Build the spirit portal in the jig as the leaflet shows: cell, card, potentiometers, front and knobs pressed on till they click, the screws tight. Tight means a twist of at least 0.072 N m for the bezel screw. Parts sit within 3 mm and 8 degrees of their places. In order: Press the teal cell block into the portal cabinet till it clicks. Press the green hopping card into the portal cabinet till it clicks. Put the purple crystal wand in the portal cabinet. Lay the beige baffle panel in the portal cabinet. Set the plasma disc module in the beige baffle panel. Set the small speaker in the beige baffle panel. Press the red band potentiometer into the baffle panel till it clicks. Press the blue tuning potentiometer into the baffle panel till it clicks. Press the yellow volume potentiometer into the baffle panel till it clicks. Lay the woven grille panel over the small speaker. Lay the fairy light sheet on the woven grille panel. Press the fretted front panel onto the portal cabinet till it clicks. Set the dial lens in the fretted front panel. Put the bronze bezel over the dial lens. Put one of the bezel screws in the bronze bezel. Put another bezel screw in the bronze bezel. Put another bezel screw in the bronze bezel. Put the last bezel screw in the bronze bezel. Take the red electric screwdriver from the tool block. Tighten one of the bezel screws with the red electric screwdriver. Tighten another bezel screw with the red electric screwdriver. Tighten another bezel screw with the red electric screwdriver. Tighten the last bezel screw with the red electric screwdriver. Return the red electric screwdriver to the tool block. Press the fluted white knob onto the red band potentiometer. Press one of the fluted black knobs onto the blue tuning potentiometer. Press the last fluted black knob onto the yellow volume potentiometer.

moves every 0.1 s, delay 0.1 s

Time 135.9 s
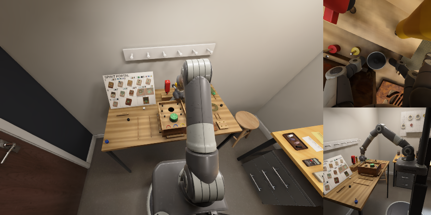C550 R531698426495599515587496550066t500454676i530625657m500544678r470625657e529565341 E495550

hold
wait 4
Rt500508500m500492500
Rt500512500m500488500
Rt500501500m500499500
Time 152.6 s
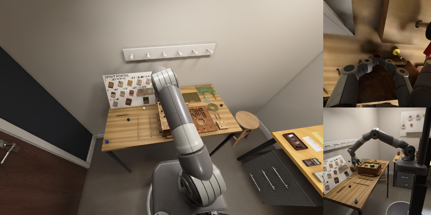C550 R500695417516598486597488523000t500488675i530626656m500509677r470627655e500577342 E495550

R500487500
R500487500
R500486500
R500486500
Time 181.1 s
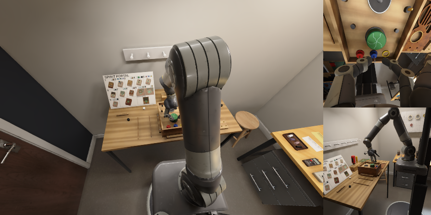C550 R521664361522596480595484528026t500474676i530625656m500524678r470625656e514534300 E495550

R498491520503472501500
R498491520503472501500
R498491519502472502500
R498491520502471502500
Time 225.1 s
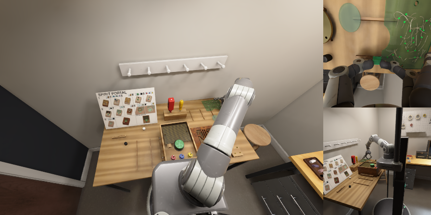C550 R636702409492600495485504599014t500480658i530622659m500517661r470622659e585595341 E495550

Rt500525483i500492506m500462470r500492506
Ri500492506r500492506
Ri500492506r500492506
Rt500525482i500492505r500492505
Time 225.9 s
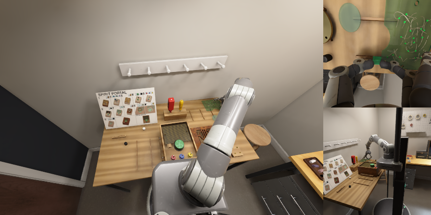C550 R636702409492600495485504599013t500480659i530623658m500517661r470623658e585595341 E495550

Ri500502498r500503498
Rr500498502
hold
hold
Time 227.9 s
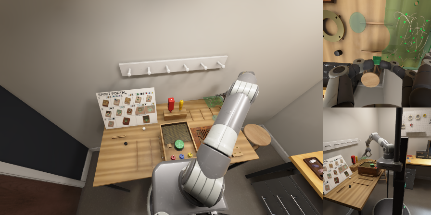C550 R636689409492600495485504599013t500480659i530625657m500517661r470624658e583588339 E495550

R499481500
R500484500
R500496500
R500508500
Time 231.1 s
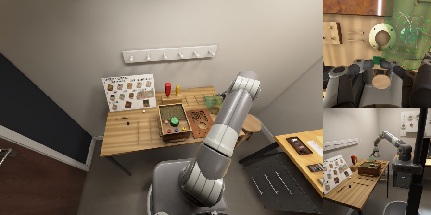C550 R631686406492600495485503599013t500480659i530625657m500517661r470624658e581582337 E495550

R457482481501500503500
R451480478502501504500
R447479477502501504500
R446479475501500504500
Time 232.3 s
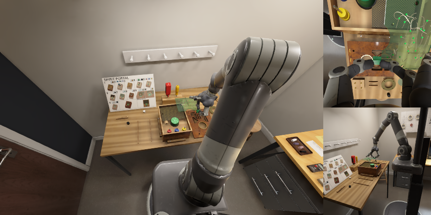C550 R562667376485599502486496599013t500480659i530625657m500517661r470624658e548535305 E495550

R451500480499499498500
R458503483500499498500
R467507487500500498500
R475510490
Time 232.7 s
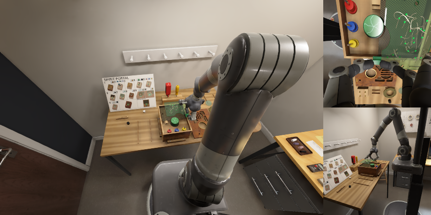C550 R541667367489599501485497599013t500480659i530625657m500517661r470624658e539530296 E495550

R485512495
R494512497500499500500
R499507499
hold
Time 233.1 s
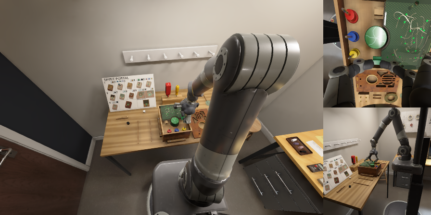C550 R536672365490600501484498599013t500480659i530625657m500517661r470624658e537531297 E495550

hold
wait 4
R500503499
R500506499501500500500
R500506500
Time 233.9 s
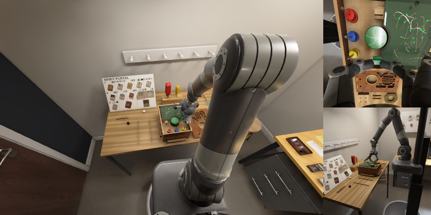C550 R536673365490600501484498599013t500480659i530625657m500517661r470624657e537531298 E495550

R500505500
R500506500
R500506500
R500504500
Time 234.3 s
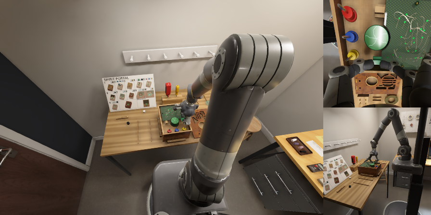C550 R536676365490600501484497599013t500480659i530625657m500517661r470624657e537532300 E495550

hold
hold
Rt500520487i500501499m500469478r500502498
Rt500507496m500488494r500501499
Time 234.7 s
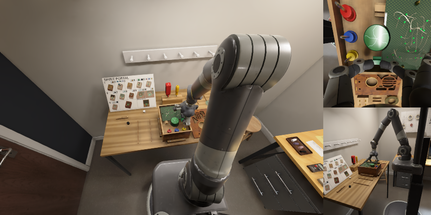C550 R536677365490600502484497599013t500480659i530625657m500516661r470624657e537532300 E495550

Rt500499500i500501500m500501500r500501500
Rt500498500m500502500
Rt500496500m500504500r500501499
Rt500495500m500505500r500499501
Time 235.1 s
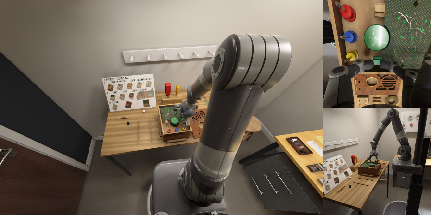C550 R536677365490600502484497599015t500479659i530624657m500517661r470624658e537532300 E495550

Rt500498499m500503499r500501500
hold
R500499500t500501499m500500499
R500494500t500501500
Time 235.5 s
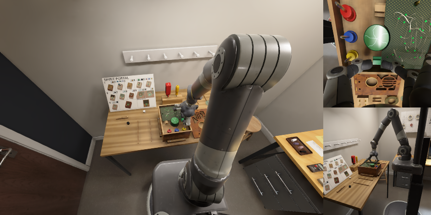C550 R536677365490600502484497599021t500476658i530625657m500521661r470624657e537532300 E495550

R500487500t500501500
R500479500
R500474500
R500476500r500502498
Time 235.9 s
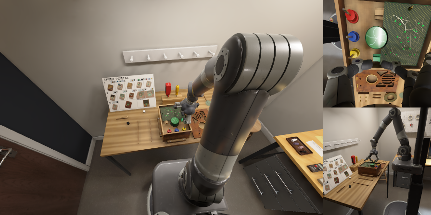C550 R536670365490600502484496599020t500477658i530625657m500521660r470623658e537530296 E495550

R500481500
R500489500
hold
hold
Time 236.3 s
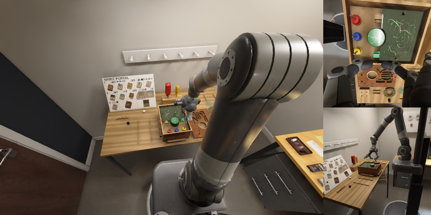C550 R536663365490600502484497599020t500477658i530625657m500521660r470623659e536528290 E495550

hold
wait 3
Rt500498503m500502503
Rt500484514m500517513
Rt500458522m500543520
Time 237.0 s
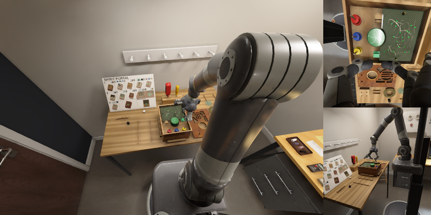C550 R536663365490600502484497599021t500477658i530625657m500521661r470623659e536528290 E495550

Rt500441516m500557515
Rt500446506m500552505
Rm500532498
Rt500482496
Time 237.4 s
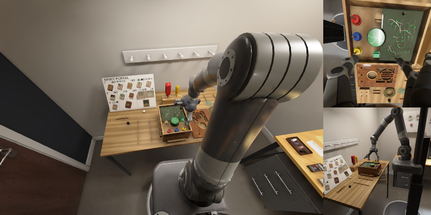C550 R536663365490600502484497599127t500425680i530625657m500576681r470623659e536528290 E495550

hold
hold
R504500502500504500500t500507499m500492499r500502498
R508499503500509499500t500511500m500489500
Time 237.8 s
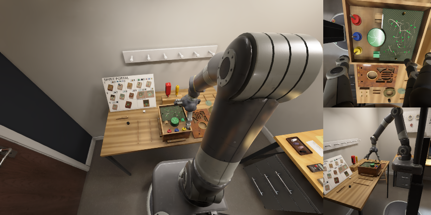C550 R536663365490600502484497599152t500408676i530625657m500590678r470623659e536528290 E495550

R512499504500512499500t500510499m500489499
R513499504501514499500t500509499m500489499
R513499504501514499500t500508499m500489499
R513499504500514499500t500507500m500488500
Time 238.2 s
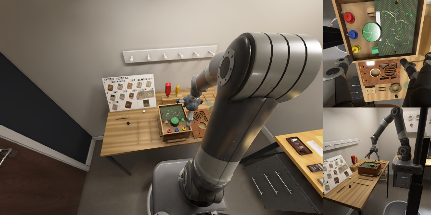C550 R541663366492600504501496600133t500420676i530625657m500576678r470622660e536528290 E495550

R513500505500514499500t500507500m500487500
R513500505500514499500t500507500m500487501
R513500505500514499500t500507499m500487500
R513501504500514499500t500508499m500488500
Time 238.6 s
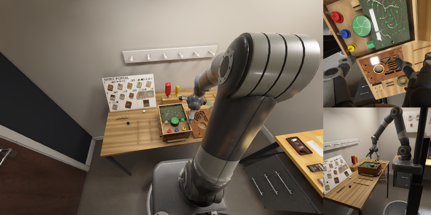C550 R546663368494600505523496597109t500428676i530625657m500561678r470622660e537529291 E495550

R513502504500514499500t500508500m500488500
R513502505500514499500t500509500m500488500
R513503505500514499500t500510500m500488500
R513504505500514499500t500510500m500495500
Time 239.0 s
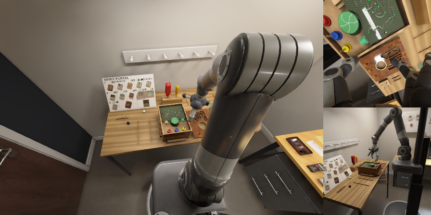C550 R552663371497600506544496590087t500436676i530625657m500547678r470622660e537529294 E495550

R513504505500514499500t500510500m500495500
R513505505500514499500t500510500m500497500
R513507504500514499500t500512500
R513508504500514499500t500512500m500498500
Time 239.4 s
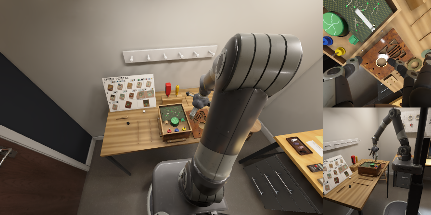C550 R558665373499600506562496578069t500447676i530625657m500540678r470622660e538531297 E495550

R513509505500514499500t500503500i500499501m500493499
R514510505500514499500t500515497i500495504m500474493r500499500
R513512505499513499500t500502500i500499500m500498500r500503497
R513514505499513499500t500503500i500501499m500507501r500505496
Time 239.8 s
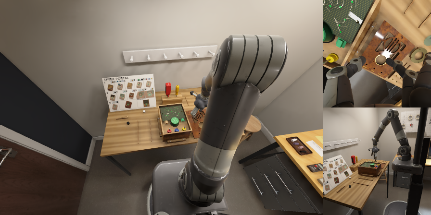C550 R564669375502600506578495563050t500457676i530624658m500531677r470621660e538533303 E495550

R513516505500514499500r500505496
R513517505500514499500r500505496
R513517505500514499500
R513518505500514499500
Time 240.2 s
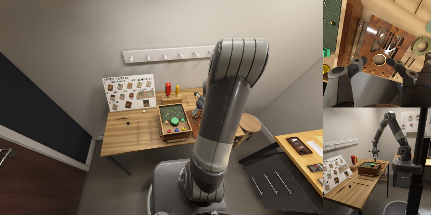C550 R570676377504600504589495545053t500460676i530625657m500537678r470624657e539537311 E495550

R513521504500514499500
R513523504499514500500
R511524504500512500500
R509523504500509499500
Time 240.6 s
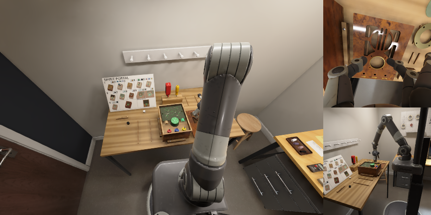C550 R576685379505600501597495524054t500460676i530625657m500537678r470623658e540543320 E495550

R505519502500505499500
R501514500
R500507499
hold
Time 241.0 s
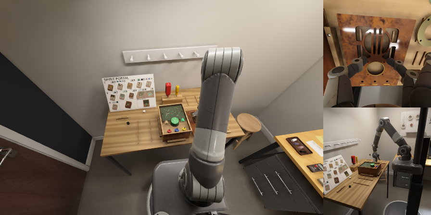C550 R578694380506600501599494516054t500460676i530625657m500537678r470623658e541549326 E495550

hold
R500500500500501500500
hold
R500500500500500500500
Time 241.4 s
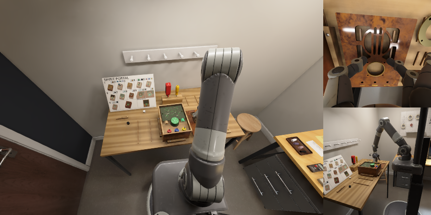C550 R578695380506600501599494515054t500460676i530625657m500537678r470623658e541549327 E495550

hold
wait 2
R500503501
R500507501
R500510500
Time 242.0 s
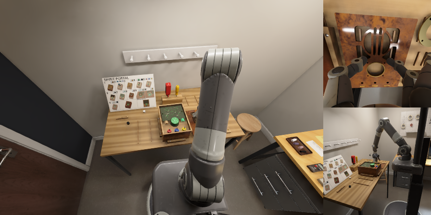C550 R578696380506600501599494515054t500460676i530625657m500537678r470623658e541549327 E495550

R500510500
R500508500
R500506500
R500504500
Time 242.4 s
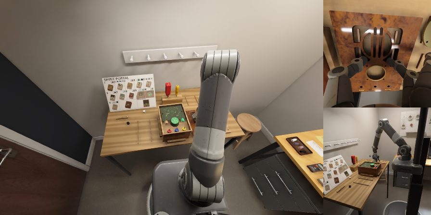C550 R578700380506600501599494515054t500460676i530625657m500537678r470623658e542551329 E495550

hold
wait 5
Rm500499500r500501499
Rt500510498i500497503m500484497r500499500
Rt500503500i500500501m500497500r500502498
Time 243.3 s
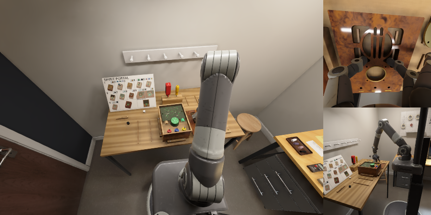C550 R578700380506600501599494515053t500460676i530625657m500537678r470623659e542552330 E495550

Rt500511498i500498502m500485497r500501499
Rt500516496i500494505m500480494r500498502
Rt500510498i500490508m500487497r500492506
Rt500508499i500490508m500493499r500491507
